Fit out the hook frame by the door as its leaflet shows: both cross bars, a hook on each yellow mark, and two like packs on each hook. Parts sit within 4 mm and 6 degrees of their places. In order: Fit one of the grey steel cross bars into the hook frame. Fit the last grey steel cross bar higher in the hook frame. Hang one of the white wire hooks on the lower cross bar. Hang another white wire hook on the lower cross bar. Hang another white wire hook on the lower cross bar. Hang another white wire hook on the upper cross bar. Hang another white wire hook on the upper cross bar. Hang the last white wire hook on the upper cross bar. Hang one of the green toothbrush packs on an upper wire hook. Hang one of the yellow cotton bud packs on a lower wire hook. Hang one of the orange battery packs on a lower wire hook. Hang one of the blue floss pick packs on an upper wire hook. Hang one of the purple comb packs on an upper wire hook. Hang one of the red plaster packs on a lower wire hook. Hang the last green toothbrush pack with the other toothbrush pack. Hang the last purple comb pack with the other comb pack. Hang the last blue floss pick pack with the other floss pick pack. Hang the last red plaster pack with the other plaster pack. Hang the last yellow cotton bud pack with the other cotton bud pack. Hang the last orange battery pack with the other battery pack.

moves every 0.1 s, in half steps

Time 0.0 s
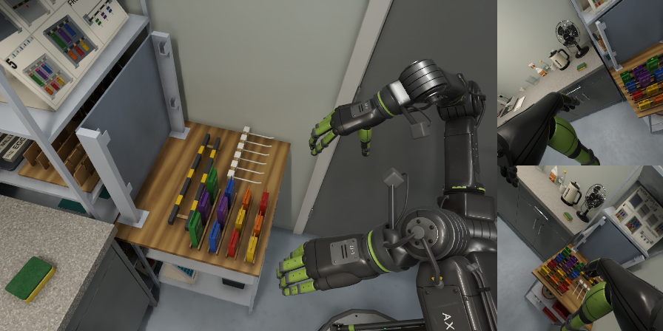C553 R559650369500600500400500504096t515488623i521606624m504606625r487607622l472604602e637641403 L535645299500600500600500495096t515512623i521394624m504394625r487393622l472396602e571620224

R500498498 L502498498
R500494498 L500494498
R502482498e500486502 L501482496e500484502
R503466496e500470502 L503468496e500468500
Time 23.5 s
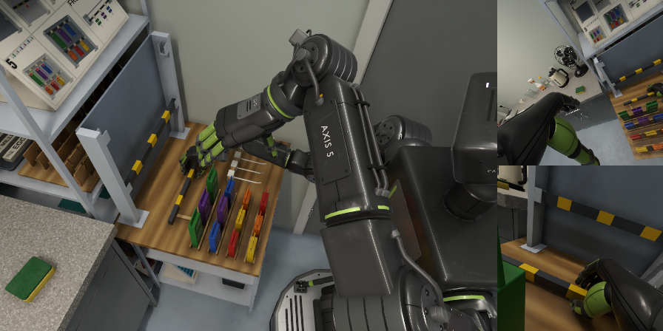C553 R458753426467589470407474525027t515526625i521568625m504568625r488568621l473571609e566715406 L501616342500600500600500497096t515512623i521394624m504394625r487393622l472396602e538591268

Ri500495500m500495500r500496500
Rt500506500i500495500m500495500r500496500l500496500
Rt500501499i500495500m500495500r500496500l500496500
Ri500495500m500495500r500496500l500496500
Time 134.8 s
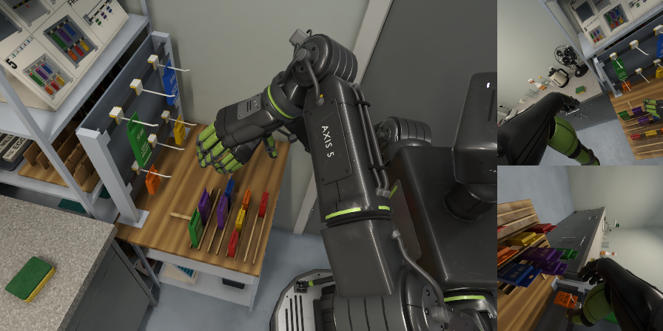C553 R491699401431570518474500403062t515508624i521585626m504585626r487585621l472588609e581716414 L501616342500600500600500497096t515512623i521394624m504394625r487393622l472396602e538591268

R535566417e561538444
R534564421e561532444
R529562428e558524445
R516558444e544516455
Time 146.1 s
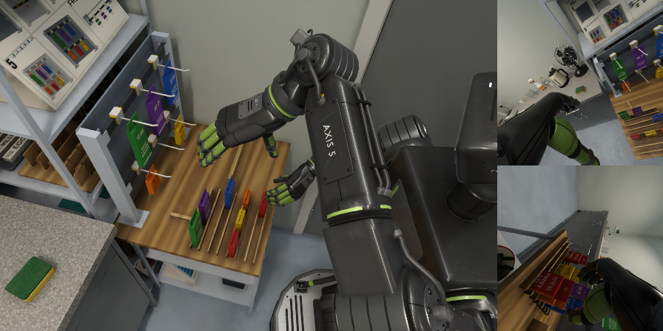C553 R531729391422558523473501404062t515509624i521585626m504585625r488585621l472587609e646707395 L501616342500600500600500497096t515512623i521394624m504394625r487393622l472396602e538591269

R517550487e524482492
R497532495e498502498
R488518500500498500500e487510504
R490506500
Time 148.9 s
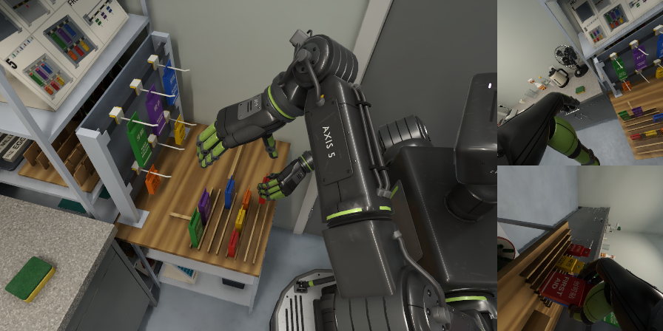C553 R524728397422557526470502405047t515516624i521577625m504578625r488571621l472574609e638712402 L501616342500600500600500497096t515512623i521394624m504394625r487393622l472396602e538591269

R455454573507514493500e432514551
R435472570507512493500t501514498i500490499m500496499e415516554
R418484561507508497500t501513498e404514552
R406494549504504499500t501512499i499491499e401510546
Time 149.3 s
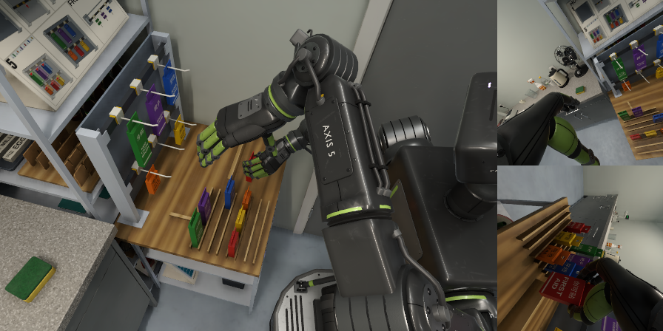C553 R510721414428559536462509408047t515516624i521577626m504578625r488571621l472574609e620715413 L501616343500600500600500497096t515512623i521394624m504394625r487393622l472396602e538591268

R400500539t501511499e400502537
R398506529497496504500m500497500e401498530
R395510520495492505500e405496522
R396514514493488507500e404492514
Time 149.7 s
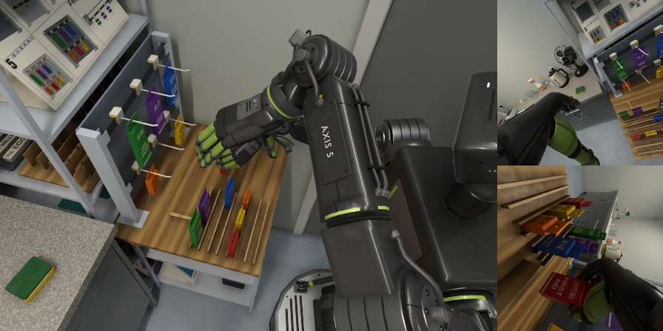C553 R490722421427559534463508408047t515515624i521577626m504578625r488571621l472574609e599715420 L500616342500600500600500497096t515512623i521394624m504394625r487393622l472396602e538591268

R397514510492484509500e403488508
R406512506493486507500e411488501
R420508504493490505500t501511499i500492499
R445502503497494504500
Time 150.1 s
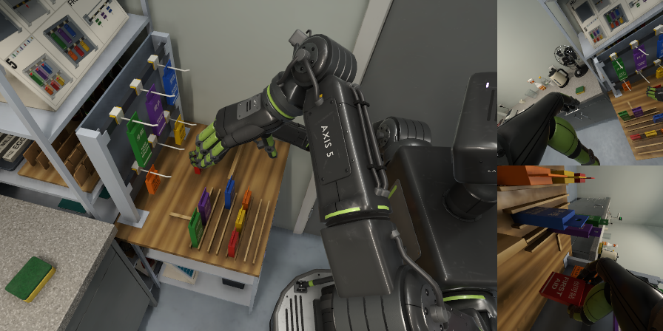C553 R466725424422558523472500404047t515515624i521577626m504578625r488571621l472574609e580712421 L500616342500600500600500497096t515512623i521394624m504394625r487393622l472396602e538591268

R469498501499496504500t501510499
R490498500
R500498498
hold
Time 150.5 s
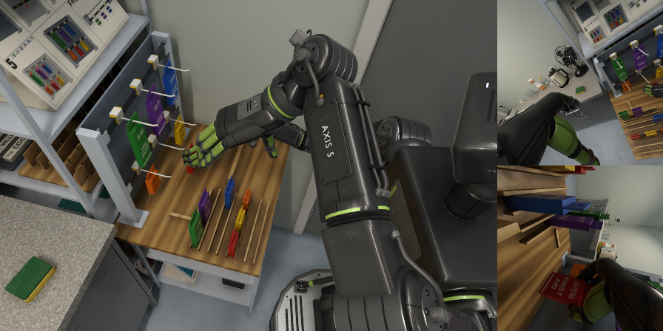C553 R462725424420556522474500404047t515515624i521577626m504578625r488571621l472574609e576711421 L501616342500600500600500497096t515512623i521394624m504394625r487393622l472396602e538591268

hold
R492496497500502500500
R487494496
R480492499
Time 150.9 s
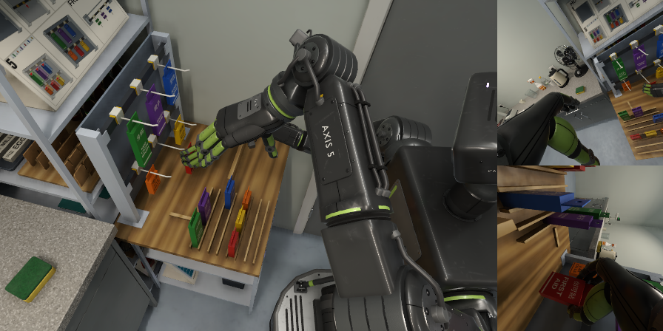C553 R460725424420556522473499404047t515515624i521577626m504578625r488571621l472574609e574710421 L501616342500600500600500497096t515512623i521394624m504394625r487393622l472396602e538591268

R477496502
R475500506
R472506507
R466504508
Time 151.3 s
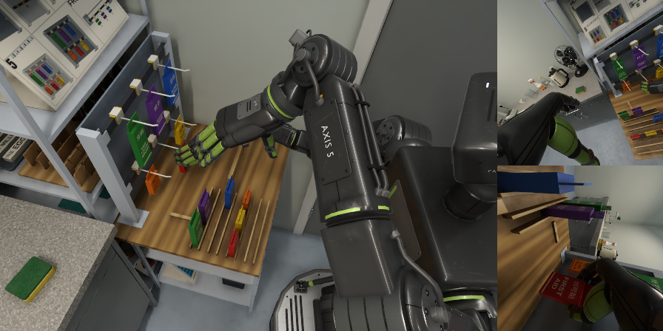C553 R454725425421557522473499404047t515515624i521577626m504578625r488571621l472574609e568708420 L501616342500600500600500497096t515512623i521394624m504394625r487393622l472396602e538591268

R464498508500500500500
R460494509
R460494507
R466494506
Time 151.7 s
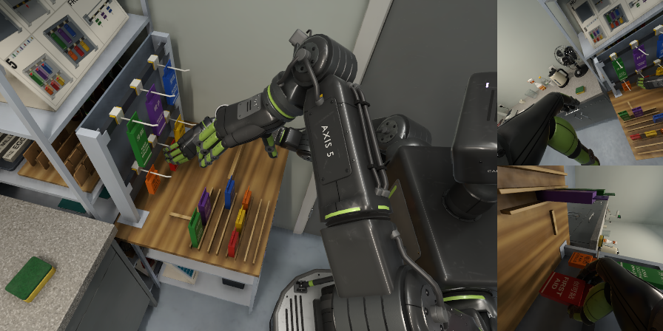C553 R445725428421557522473499404047t515515624i521577626m504578625r488571621l472574609e559704419 L501616342500600500600500497096t515512623i521394624m504394625r487393622l472396602e538591268

R475494506
R483496503
R489498502
R496498499
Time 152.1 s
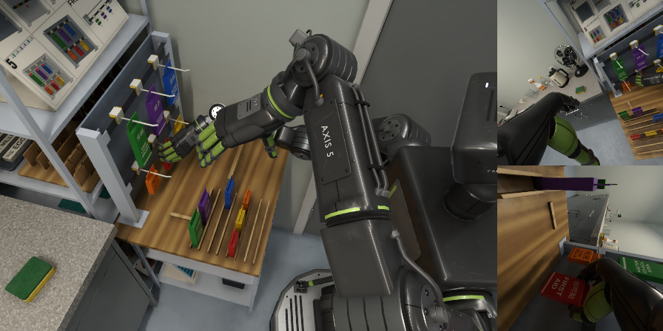C553 R441726429421557522473499404047t515515624i521577626m504578625r488571621l472574609e554701418 L501616342500600500600500497096t515512623i521394624m504394625r487393622l472396602e538591268

hold
hold
hold
R502496498500500498500t500505500i500496500m500499500
Rt499500500i500499500m500499500
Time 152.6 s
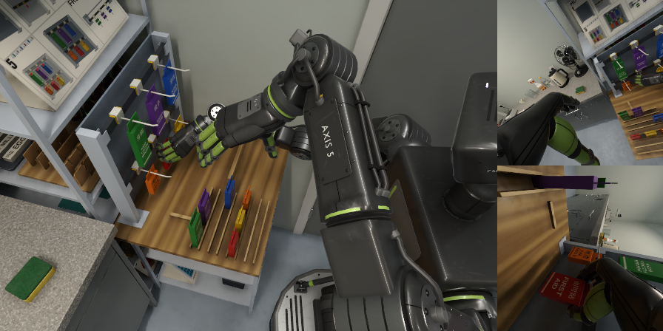C553 R441726429421557522473499404048t515515624i521577626m504578626r488571621l472574609e553700418 L501616342500600500600500497096t515512623i521394624m504394625r487393622l472396602e538591268

Rt500498500i500502500m500502500r500502500l500502500
R504496499500500502500t500496500i500504500m500505500r500505500l500505500
R511492498t501493500i500510500m500509500r500512500l500514500
R517488493t501495500i500508500m500506500r500513500l501510500
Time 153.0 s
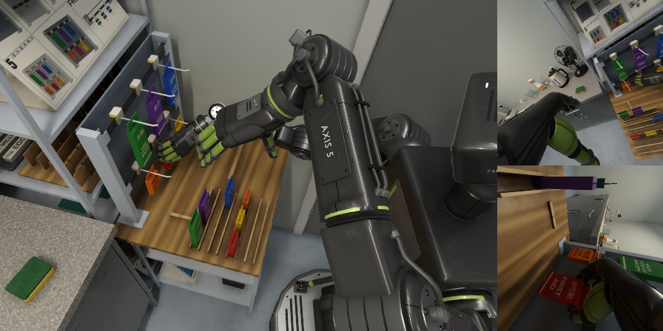C553 R441725429421557522473499404054t515511625i521580626m504581626r488574621l472577609e554701418 L501616342500600500600500497096t515512623i521394624m504394625r487393622l472396602e538591268

R530480489i500504500l501506500
R544474483502500502500t500501500r500504500l500502500
R562470472501500506500m500499500
R574470462500500510500
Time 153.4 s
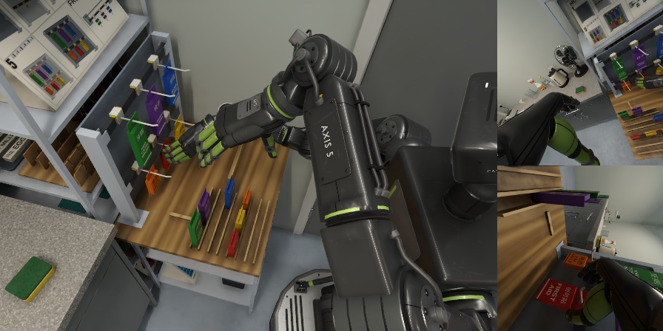C553 R450720426420555522473499404062t515508625i521586626m504586626r488586622l472587609e564706420 L501616342500600500600500497096t515512623i521394624m504394625r487393622l472396602e538591268

R578470451500500510500e578538495
R573472440499500508500e569534488
R564474424e556530481
R552478414e539526476
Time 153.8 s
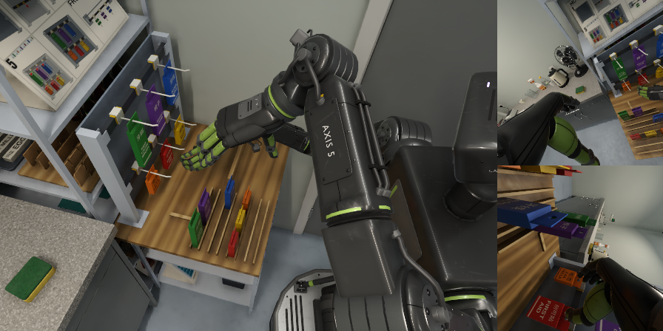C553 R464715415417551522473498404062t515509625i521586626m504585626r488586622l472587609e580714419 L501616342500600500600500497096t515512623i521394624m504394625r487393622l472396602e538591268

R543480406498500498500e525524472
R541480404499500496500e516522466
R540484401499498494500e507520463
R536488401497498491500e497518459
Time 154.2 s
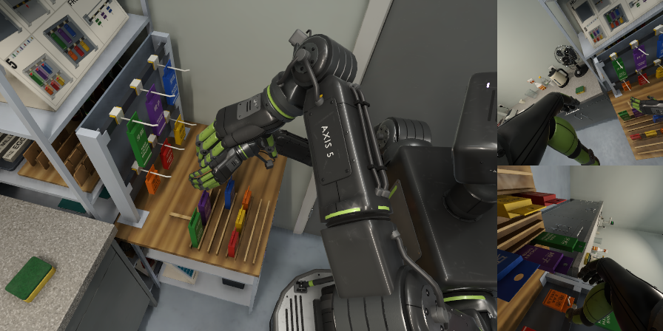C553 R474711393418553522473497404062t515509625i521586626m504585626r488586622l472587609e584719411 L501616342500600500600500497096t515512623i521394624m504394625r487393622l472396602e538591268

R528496399496498487500e486516453
R521502400497498481500e472514449
R515512403498498479500
R509518412498500479500
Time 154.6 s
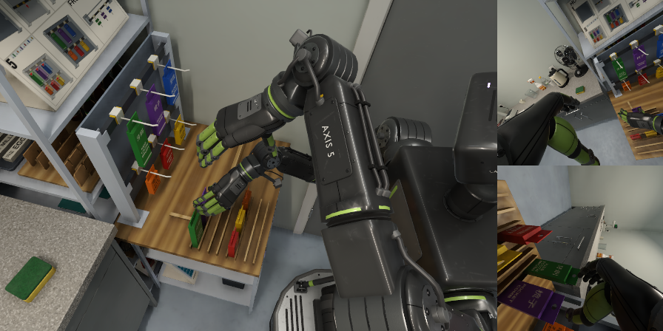C553 R479713372425563520473499404062t515509625i521586626m504585626r488586622l472587609e579722401 L501616342500600500600500497096t515512623i521394624m504394625r487393622l472396602e538591268

R497524435497500483500
R489526459498498487500
R485522483
R488516498
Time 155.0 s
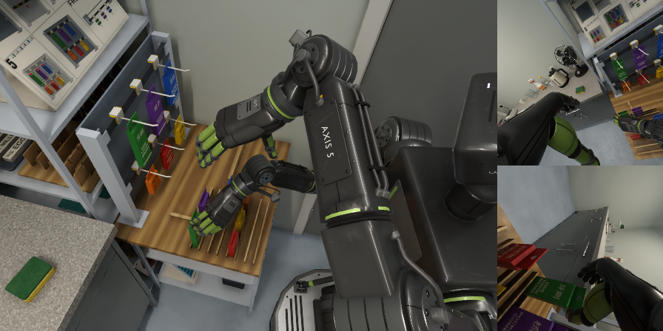C553 R477719362432571519474500404062t515509625i521586626m504585626r488586622l472587609e574722395 L501616342500600500600500497096t515512623i521394624m504394625r487393622l472396602e538591269

R494506501
R500500500
hold
hold
R496504501
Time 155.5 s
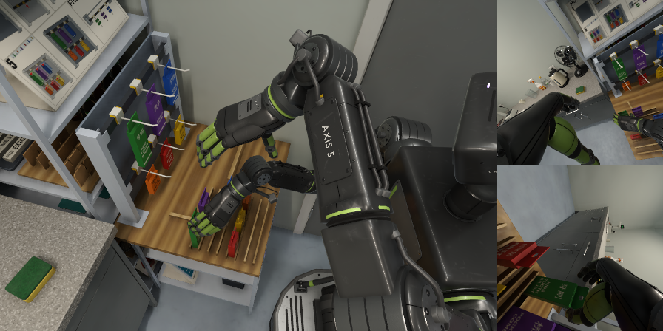C553 R476720362431570518474500403062t515509625i521586626m504585626r488586622l472587609e574722395 L501616342500600500600500497096t515512623i521394624m504394625r487393622l472396602e538591269

R489512502
R483518503
R479520504e491500492
R481518505498500500500
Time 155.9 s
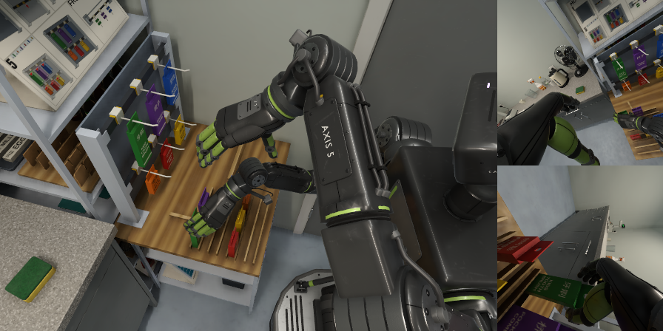C553 R473723363432570519474500404062t515509625i521586626m504585626r488586622l472587609e573722395 L501616342500600500600500497096t515512623i521394624m504394625r487393622l472396602e538591268

R487512502t500505500i500497500m500495500r500495500l500495500
R494506499t500510500i500491500
R500500498502500502500t500504500i500491500m500495500r500495500l500495500
Rt500504500i500496500m500494500r500495500l500495500
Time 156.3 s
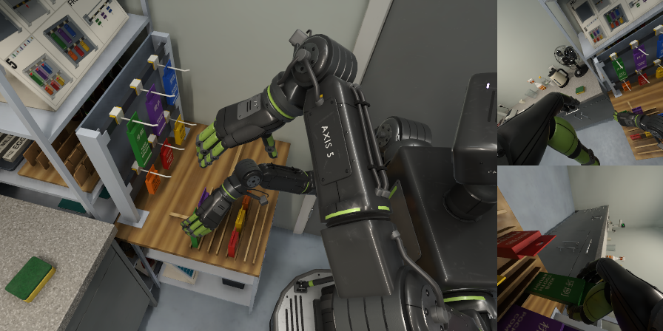C553 R470726364432571518474499404051t515515625i521580626m504581626r488581622l472582609e573722394 L501616342500600500600500497096t515512623i521394624m504394625r487393622l472396602e538591269

Ri500498499m500499499r500493500l500494500
Rt500510499i500496499m500498499
Rt501517498i500493499m500498499
Rt501518497i500492499m500496499
